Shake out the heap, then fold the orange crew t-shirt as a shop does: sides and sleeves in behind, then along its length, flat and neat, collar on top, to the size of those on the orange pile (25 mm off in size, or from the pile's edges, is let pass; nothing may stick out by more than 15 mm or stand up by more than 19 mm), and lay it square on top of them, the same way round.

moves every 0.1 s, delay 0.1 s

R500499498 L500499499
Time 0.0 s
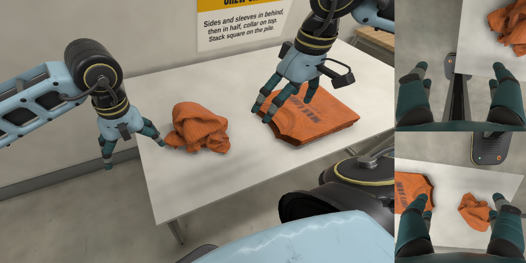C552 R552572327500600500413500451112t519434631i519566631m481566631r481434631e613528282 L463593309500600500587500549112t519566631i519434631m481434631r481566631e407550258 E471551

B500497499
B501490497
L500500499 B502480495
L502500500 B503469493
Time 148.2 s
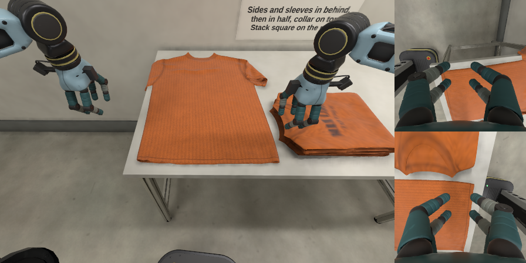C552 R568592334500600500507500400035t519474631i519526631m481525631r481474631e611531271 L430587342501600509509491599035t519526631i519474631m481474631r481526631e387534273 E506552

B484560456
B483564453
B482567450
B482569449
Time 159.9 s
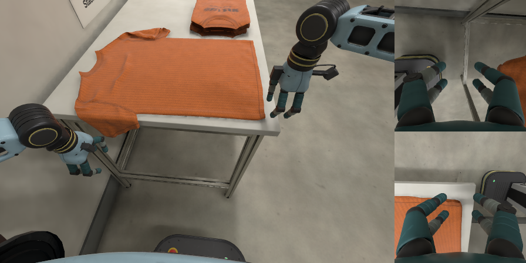C555 R559592337500600500493500400046t519469631i519531631m481531631r481469631e606530277 L424626310501598518508482598050t519533631i519467631m481467631r481533631e376554243 E506554

R493501501 L500539498514500499500e499498500
R494501501 L500532499518500499500e499498498
R494500500 L500527501521500498500e500499498
R494500500 L501525503523500498500e500500503
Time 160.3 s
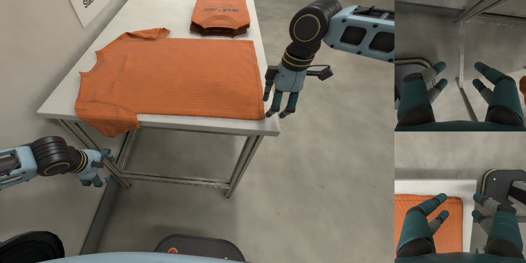C555 R556592338501600500492500400046t519469631i519531631m481531631r481469631e604530278 L424641310502595532508468595050t519533631i519467631m481467631r481533631e376553243 E506554

R494500500 L501524505523501498500e501502510
R495501501 L502524506523501498500
R495501501 L502522507522501497500
R495501501 L502521508522501497500
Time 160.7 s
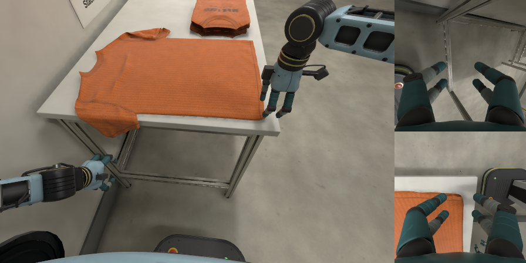C555 R554593338500600500492500400046t519469631i519531631m481531631r481469631e603530280 L424649312503584554508446584050t519533631i519467631m481467631r481533631e376554246 E506554

R495501500 L503518508522501497500e508518526
R495501500 L503516509523501497500e508522525
R496501500 L504514509523500497500e509527521
R496500500 L503511509523500497500
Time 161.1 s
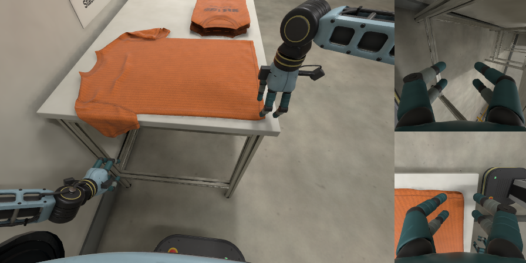C555 R553593339500600500492500400046t519469631i519531631m481531631r481469631e602530281 L424656315506568573507427568050t519533631i519467631m481467631r481533631e378558254 E506554

R496500499500501500500 L503508508523500497500
R497500499 L503505507523500498500
R497501499 L503503506522500498500
R497501500 L502502505522500498500
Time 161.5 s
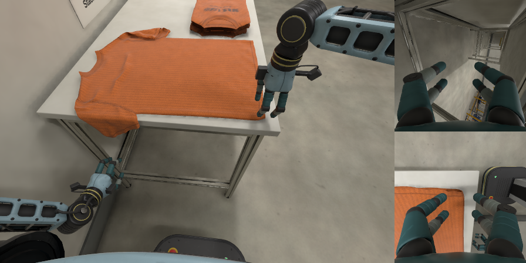C555 R551593339501600500491500400046t519469631i519531631m481531631r481469631e601530281 L424658319508547588504411546050t519533631i519467631m481467631r481533631e382568260 E506554

R497501500 L502500505522500498500
R497501500 L502499504522500498500
R497501499 L502498505522500498500
R497501499 L502497505522500498500
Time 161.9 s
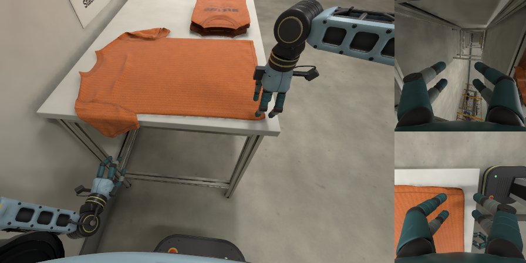C555 R550594339501600500491500400046t519469631i519531631m481531631r481469631e600530282 L425658321509523597502403523050t519533631i519467631m481467631r481533631e387577264 E506554

R497501499 L502496505522499498500
R497502499 L502495504522499498500
R497502499 L502494504522499498500
L502492504522500498500
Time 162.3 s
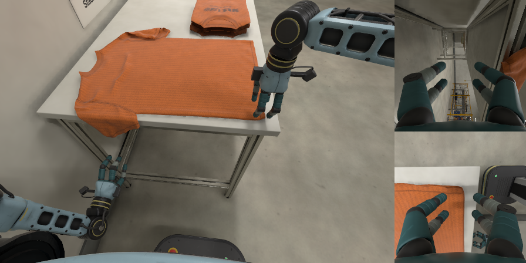C555 R549594339501600500491500400046t519469631i519531631m481531631r481469631e600530282 L425657323509498600500400498050t519533631i519467631m481467631r481533631e394587266 E506554

R498501500 L503490504522500498500
R498501500 L502488504522500498500
R497502499 L502487504522499498500
L502485505522499497500e523522495
